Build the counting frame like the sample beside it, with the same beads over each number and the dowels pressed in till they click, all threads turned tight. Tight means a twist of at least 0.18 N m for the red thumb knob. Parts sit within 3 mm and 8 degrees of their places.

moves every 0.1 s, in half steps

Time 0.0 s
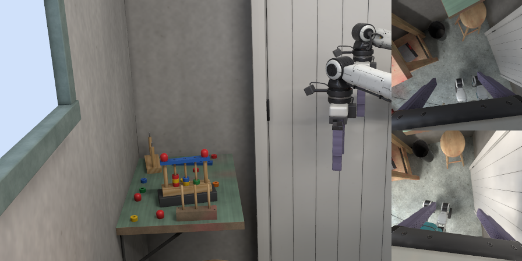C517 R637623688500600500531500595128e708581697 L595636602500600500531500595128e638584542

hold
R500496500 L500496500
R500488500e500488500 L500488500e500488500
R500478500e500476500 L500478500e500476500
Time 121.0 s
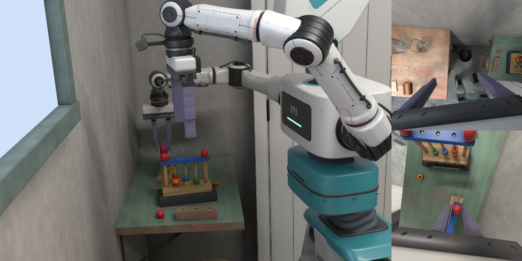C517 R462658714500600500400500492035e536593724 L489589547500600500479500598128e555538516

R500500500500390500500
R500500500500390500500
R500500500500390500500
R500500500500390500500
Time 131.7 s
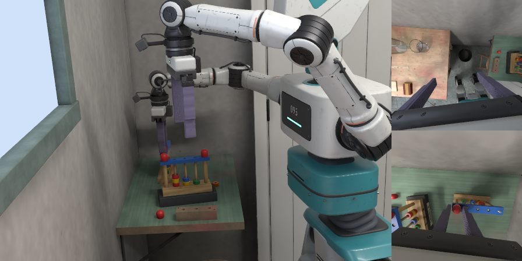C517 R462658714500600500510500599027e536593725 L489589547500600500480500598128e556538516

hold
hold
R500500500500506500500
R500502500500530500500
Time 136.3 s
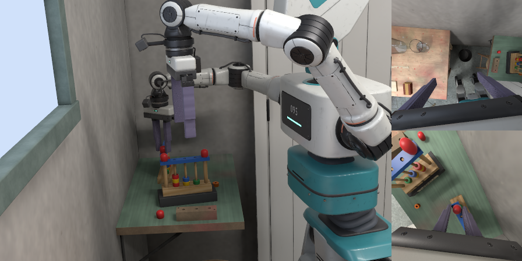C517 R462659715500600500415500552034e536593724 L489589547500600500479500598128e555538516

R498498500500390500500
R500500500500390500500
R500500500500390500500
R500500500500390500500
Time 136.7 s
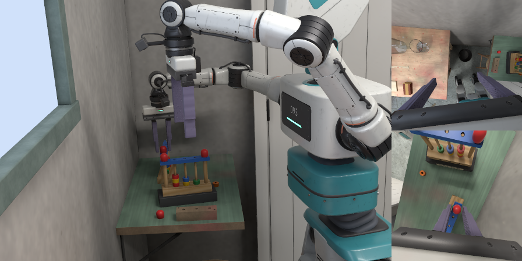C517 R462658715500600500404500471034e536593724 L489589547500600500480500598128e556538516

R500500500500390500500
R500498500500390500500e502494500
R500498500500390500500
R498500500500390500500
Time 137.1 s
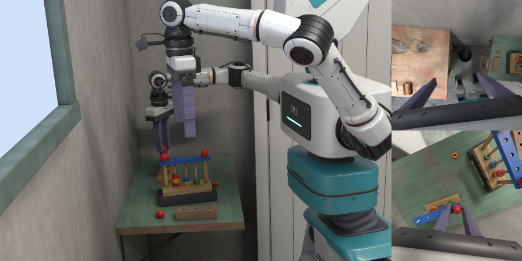C517 R462658714500600500459500409034e536593724 L489589547500600500480500598128e556537516

R500502500500390500500
R500500500500392500500
R500500500500392500500
R500500500500390500500
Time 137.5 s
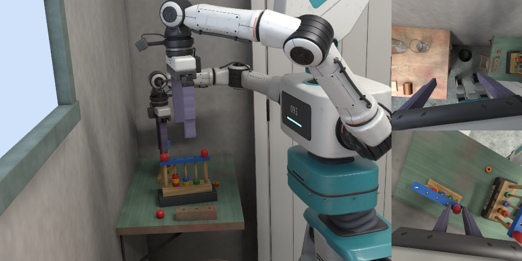C517 R462658714500600501540500408034e536594724 L489589547500600500480500598128e556537516

R500500500500390500500e502496500
R500500500500390500500
R500500500500390500500
R500500500500390498500
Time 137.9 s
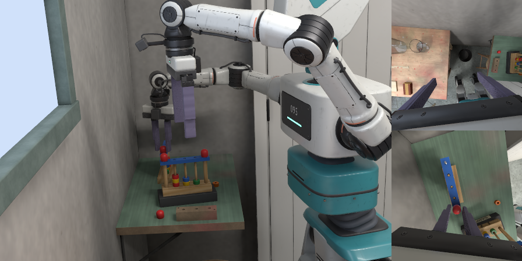C517 R462658714499600500595501469034e536593725 L489589547500600500480500598128e556537516

R500500500500390498500
R500500500500390500500
R500500500500390500500e504496500
R500500500500390500500
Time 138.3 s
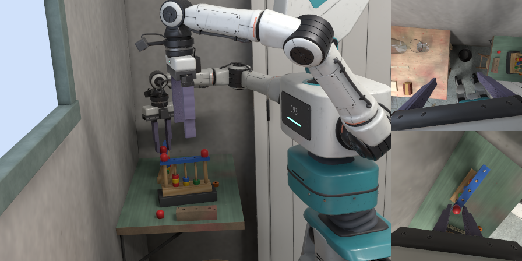C517 R462658714500600500586500551034e536593725 L489589547500600500480500598128e556537516

R500500500500390500500
R502502500500396500500
R500500500500404500500
R500498500500430500500
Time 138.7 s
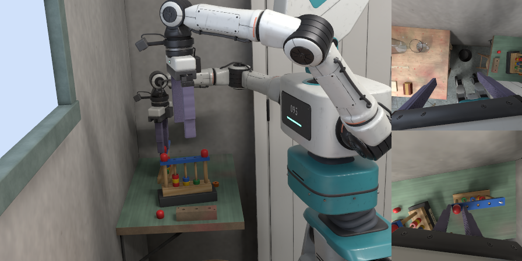C517 R462658714500600500524500597034e536594725 L489589547500600500480500598128e556537516

R500500500500468500500
hold
hold
R500500500500502500465
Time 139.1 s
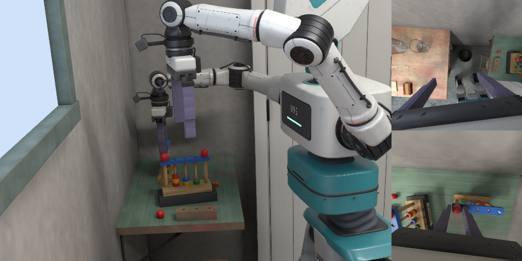C517 R462658714500600500510501600034e536594725 L489589547500600500480500598128e556537516

hold
hold
hold
R500500500500504500500
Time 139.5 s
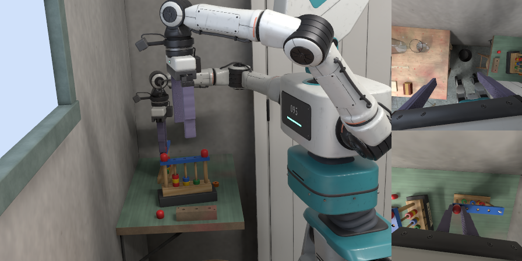C517 R462658714500600499510501599025e536594725 L489589547500600500480500598128e556537516

R500502500500530500500
R500504500500560500500
R500504500500586500500e496492498
R500504500500602498500
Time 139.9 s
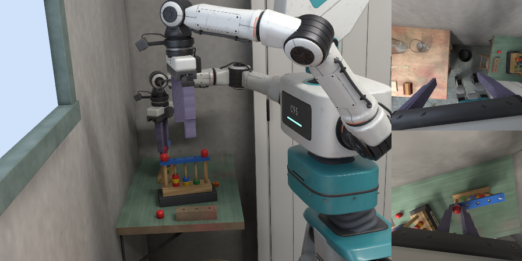C517 R462658714500600500550500587025e536593725 L489589547500600500479500598128e556537516

R500504500500610500500
R500504502500610500500
R500504502500610500500
R500504502500610500500
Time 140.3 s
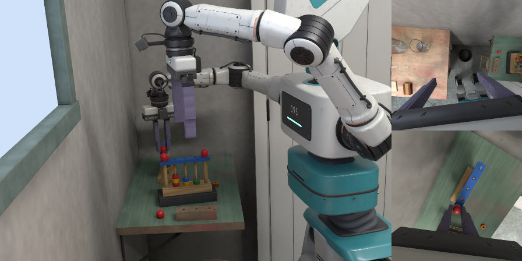C517 R462658714500600500598500521025e536593725 L489589546500600500480500598128e556538516

R500504502500610500500
R502504502500610500500
R502504502500612500500e502496500
R502504502500612500500
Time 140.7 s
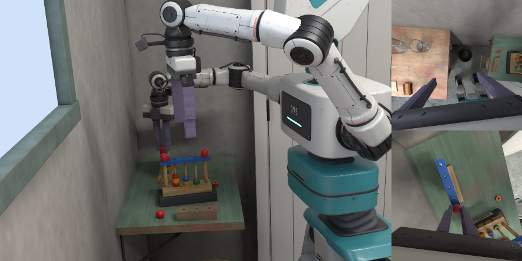C517 R461658714500600501581501441025e536593725 L489589547500600500480500598128e556537516

R502504502500610500500
R502504500500610500500
R502504500500610500500
R502504500500610500500
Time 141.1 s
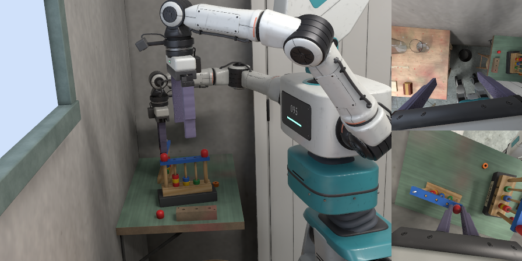C517 R462658714500600501509501400025e536594725 L489589547500600500480500598128e556537516

R502504500500610500500e496494498
R500504500500610500500
R500504500500610500500
R500504500500610500500
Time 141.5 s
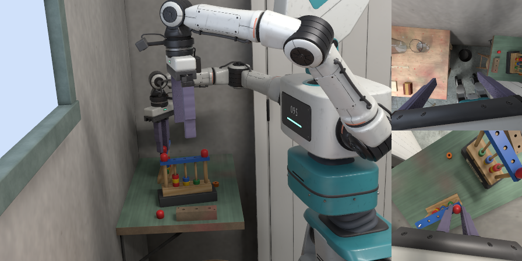C517 R462658715500600500431500427025e536593724 L489589547500600500479500598128e555538516

R502504500500610500500
R500504500500610500500
R500504500500610500500
R500504498500610500500e502494500
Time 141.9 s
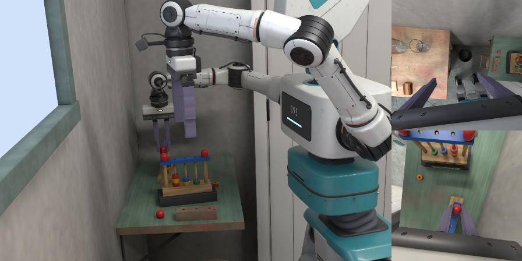C517 R462658715500600500400500503025e536593724 L489589547500600500480500598128e556538516

R500504500500610500500
R500504500500608500500
R500504500500600500500
R500504500500586500500
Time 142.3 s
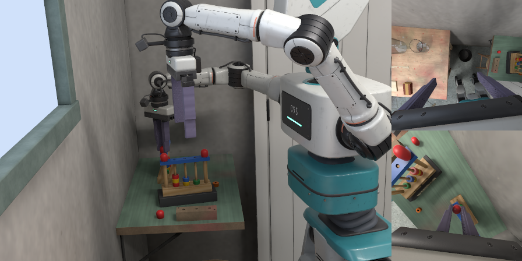C517 R462659714500600500434501575025e536593724 L489589547500600500480500598128e556537516

R500504500500552500500
hold
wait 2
R500504500500500500510
hold
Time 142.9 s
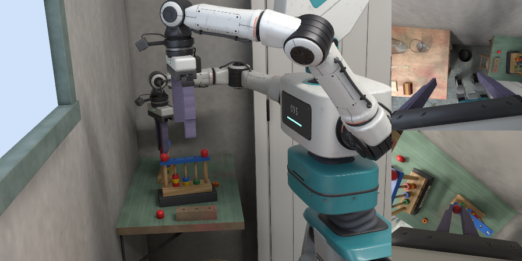C517 R462659714500600500453501588025e536593724 L489589547500600500480500598128e556537516

hold
hold
hold
hold
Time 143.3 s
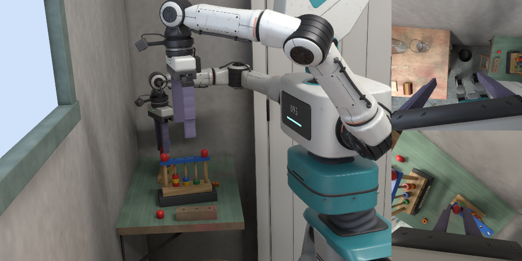C517 R462659714501600500453501588035e536593724 L489589547500600500480500598128e556537516

R500498500500482500500
R500498500500452500500
R500498500500424500500
R500500500500404500500
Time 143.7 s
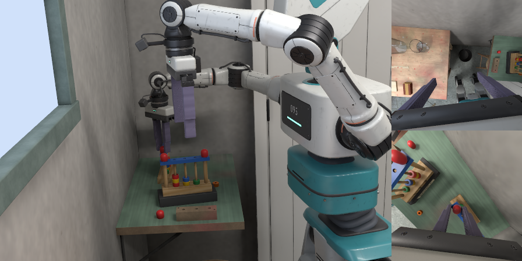C517 R462659714501600500426501567035e536593724 L489589547500600500480500598128e556537516

R500500500500392500500e498494498
R500498500500388500500
R500496500500388502500
R500500500500388500500
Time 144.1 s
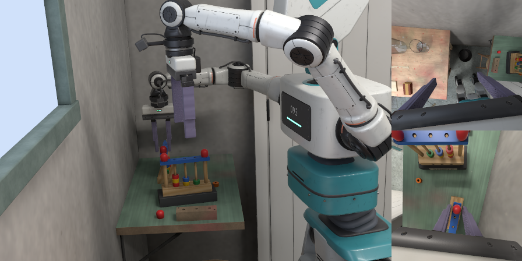C517 R462658714500600500401500490035e536593724 L489589547500600500479500598128e556538516

R500502500500388500500
R500500500500386500500
R500500500500386500500
R500500500500388500500e502496500
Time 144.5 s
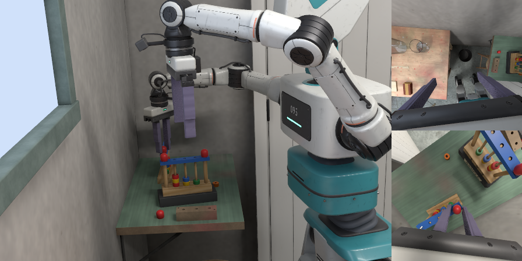C517 R462659714500600500444501417035e536594724 L489589547500600500480500598128e556538516

R500500500500388500500
R498500500500388500500
R500500500500388500500
R500500500500388500500
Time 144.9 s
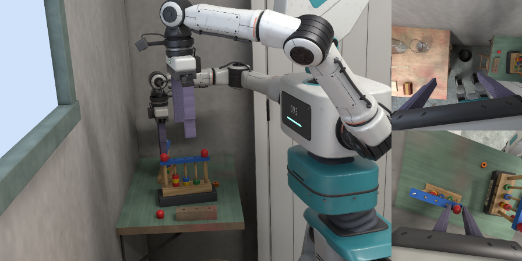C517 R462659714500600501516501401035e536593724 L489589547500600500480500598128e556537516

R500500500500394500500
R500500500500402500500e502496500
R500500500500428500500
R500500500500468500500
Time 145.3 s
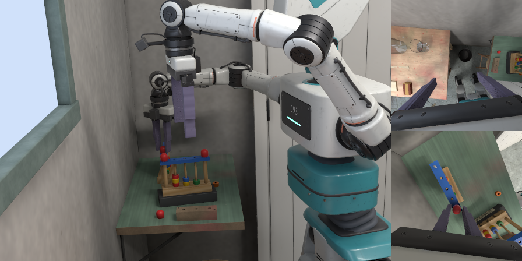C517 R462658714500600501583501444035e536593725 L489589547500600500480500598128e556537516

hold
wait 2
R500500500500500500465
hold
hold
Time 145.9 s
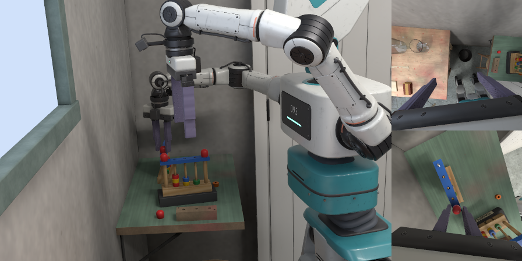C517 R462659714500600501584501446035e536593725 L489589547500600500480500598128e556537516

hold
hold
hold
R500502500500514500500
